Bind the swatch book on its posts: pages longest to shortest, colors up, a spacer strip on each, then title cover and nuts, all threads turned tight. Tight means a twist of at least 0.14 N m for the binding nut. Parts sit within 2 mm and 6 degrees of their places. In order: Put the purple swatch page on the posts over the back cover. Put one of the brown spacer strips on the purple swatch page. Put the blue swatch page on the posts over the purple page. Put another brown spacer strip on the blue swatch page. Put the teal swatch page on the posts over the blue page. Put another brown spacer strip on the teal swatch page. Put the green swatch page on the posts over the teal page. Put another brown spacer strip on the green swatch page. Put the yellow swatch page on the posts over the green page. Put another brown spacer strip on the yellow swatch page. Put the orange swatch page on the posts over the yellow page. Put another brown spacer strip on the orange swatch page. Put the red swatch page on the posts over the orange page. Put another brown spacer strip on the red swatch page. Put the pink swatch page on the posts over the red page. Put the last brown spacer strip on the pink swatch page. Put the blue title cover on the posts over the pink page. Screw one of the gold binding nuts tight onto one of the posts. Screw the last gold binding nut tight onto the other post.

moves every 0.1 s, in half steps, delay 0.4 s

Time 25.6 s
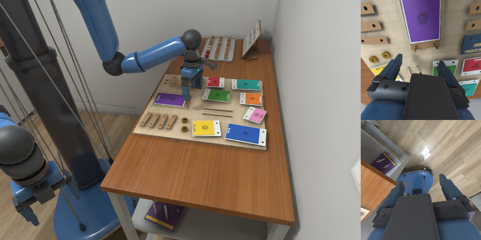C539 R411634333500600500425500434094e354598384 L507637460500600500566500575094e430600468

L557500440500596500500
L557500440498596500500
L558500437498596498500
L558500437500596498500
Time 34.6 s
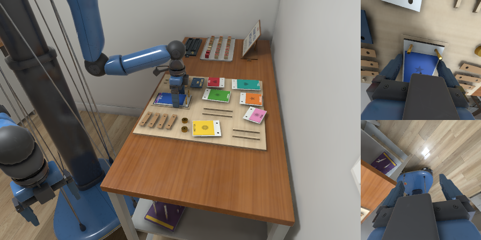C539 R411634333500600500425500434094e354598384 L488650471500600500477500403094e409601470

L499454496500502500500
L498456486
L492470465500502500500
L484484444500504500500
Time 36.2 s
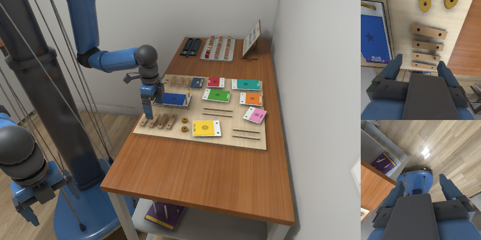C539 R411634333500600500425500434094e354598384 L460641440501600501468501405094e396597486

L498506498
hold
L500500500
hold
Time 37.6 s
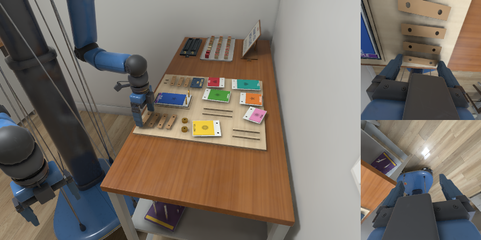C539 R412634333500600500425500434094e354598384 L454649440500600500466500406094e393595491

L500500500500500500496
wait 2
L500496500
L504488501
L515474504500498500500
L530460509
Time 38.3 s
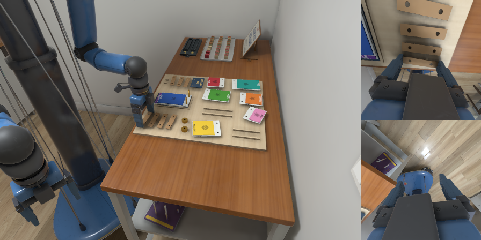C539 R411634333500600500425500434094e354598384 L454649440500600500466500406089e393595491

L551454516500496500500
L571456523
L580468531502496500500
L582484539502494500500
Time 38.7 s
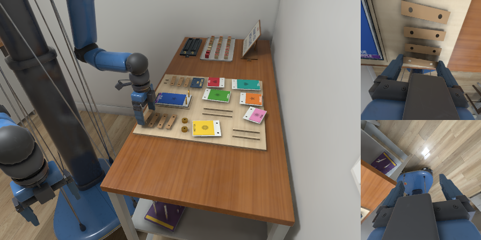C539 R411634333500600500425500434094e354598384 L458644441500600500467500406089e394596488

L579494546500494500500
L577498550500494500500
L572500557502494500500
L567502560502494500500
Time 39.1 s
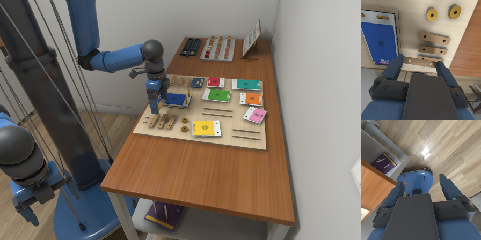C539 R411634333500600500425500434094e354598384 L474637447500600500471500404089e402599476

L559502559502494500500
L550504555
L533506539502498498500
L518506523
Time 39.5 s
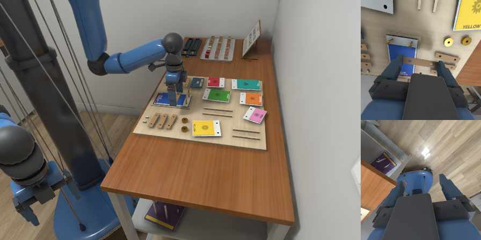C539 R411634333500600500425500434094e354598384 L490637460499600499475499403089e414601470

L508504509500498500500
L502502502
hold
hold
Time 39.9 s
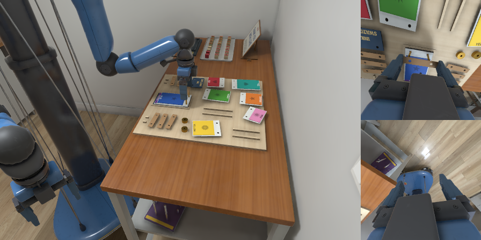C539 R412634333500600500425500434094e354598384 L498638469500600500477500403089e420601470

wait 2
L498502500
L498506500
L500510500
L500510500
L500510500
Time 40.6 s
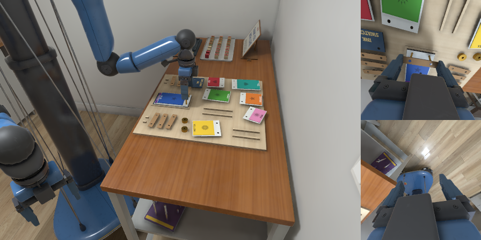C539 R412634333500600500425500434094e354598384 L498639469500600500478500403089e421601470

L500510500
L500510500
L500510500
L500510500
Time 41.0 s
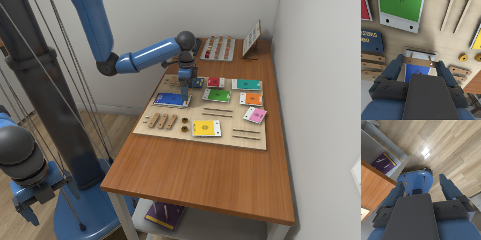C539 R412634333500600500425500434094e354598384 L498641469500600500478500403089e420601470

L500510500
L500510500
L500510500
L498510500
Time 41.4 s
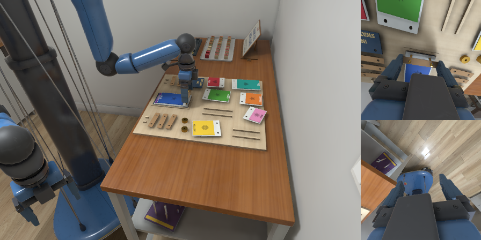C539 R411634333500600500425500434094e354598384 L498643469500600500478500403089e420601470

L498510500
L500510500
L500510500
L500510500
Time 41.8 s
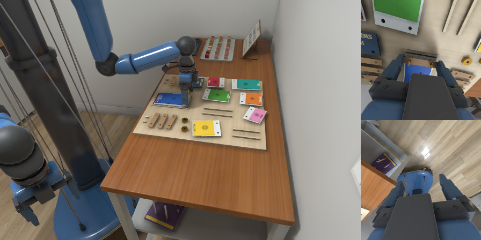C539 R412634333500600500425500434094e354598384 L498645469500600500478500403089e419601470

L500508500500500500510
hold
hold
hold
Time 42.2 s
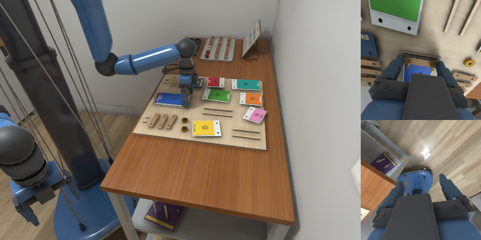C539 R411634333500600500425500434094e354598384 L498648469500600500478500403089e419601470

hold
hold
L500494500
L500488500
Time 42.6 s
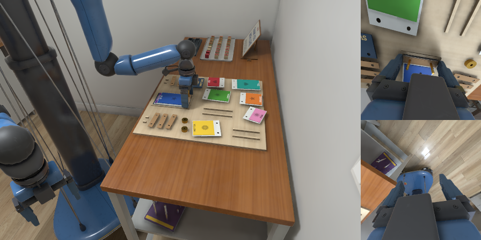C539 R411634333500600500425500434094e354598384 L498649469500600500478500403094e419601470

L500474500
L500462502
L505456503
L513460506
L533472515
L555486525500498500500
